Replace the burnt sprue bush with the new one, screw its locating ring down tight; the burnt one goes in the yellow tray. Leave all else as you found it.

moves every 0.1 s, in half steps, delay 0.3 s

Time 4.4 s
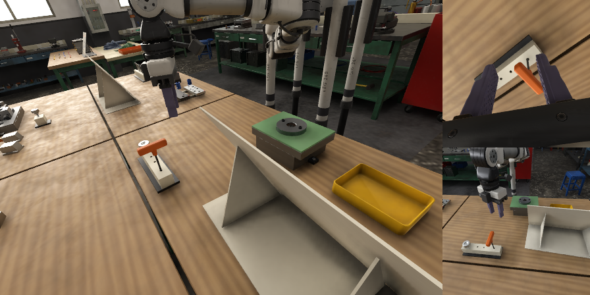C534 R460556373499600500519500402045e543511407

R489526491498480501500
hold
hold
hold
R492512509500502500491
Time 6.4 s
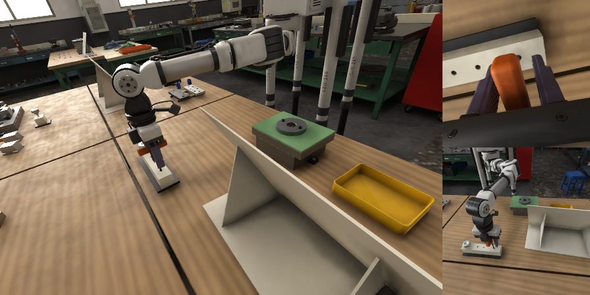C534 R443590370501600499555498417036e526529406

hold
hold
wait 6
R500480500
R500460500
R500450500
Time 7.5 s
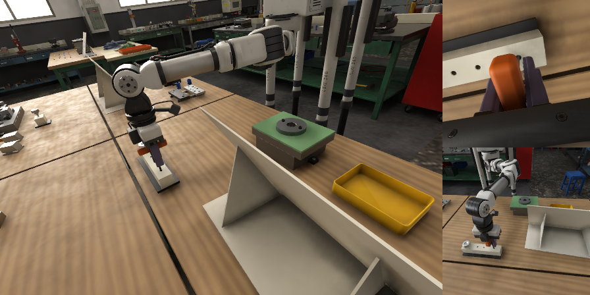C534 R443590370502600499555498417017e526529406

R504448501499504498500
R522446504499524498500e521466500
R545446509502546499500e550462493
R577450514504566499500e588466486
R600456520503580497500e610470485
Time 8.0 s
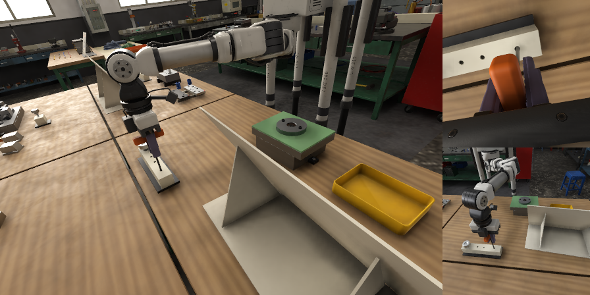C534 R443581370502600499554498416017e525525407

R611462522503586497500e622476490
R616466523503586497500e622484496
R618470523503586497500e620490503
R618472523504586499500e618496510
R618476524504586499500e616504517
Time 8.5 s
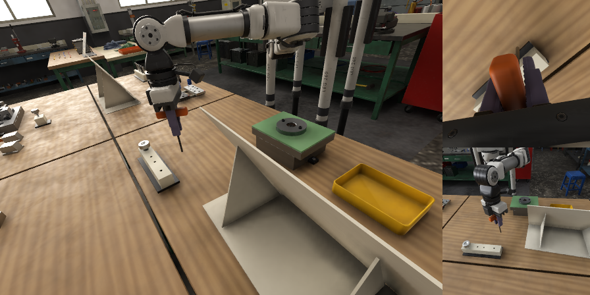C534 R464568374501600498495498400017e549516404

R618478524503588497500e611510522
R618480524503588497500e609516527
R620482524504586499500e607520534
R620484522504586499500e605526541
R620486522504588499500e600506555
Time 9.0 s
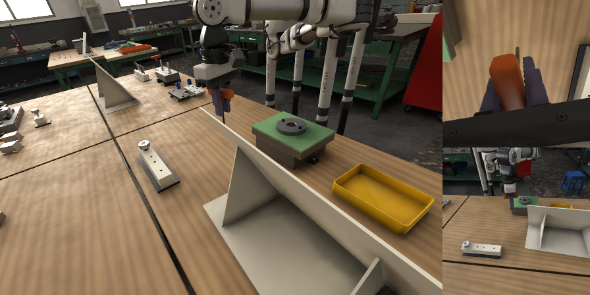C534 R496560380501600499424500435017e581515408

R620488524501588498500e598492568
R618492524502584499500e592492574
R606498520502576499500e579508568
R588506515502564499500e563502562
R557516510502544499500e541502544
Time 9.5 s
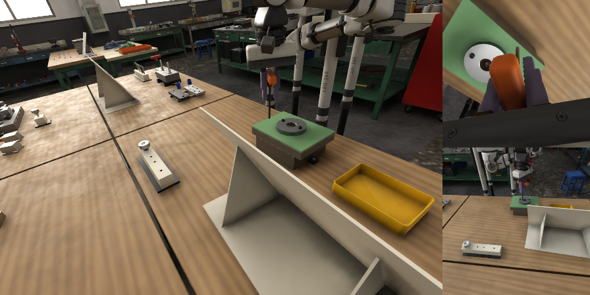C534 R525556386500600499400500502017e609518421

R529522506502524499500
R511516501
hold
R501500502500500500500
hold
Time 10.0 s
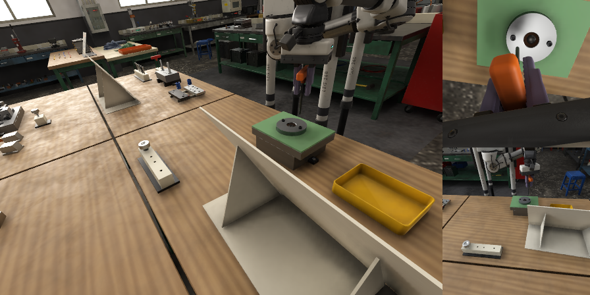C534 R547558390500600500417500555017e624519435

R499502498
R498516494
R500532492
R500534492
R500528494e502508499
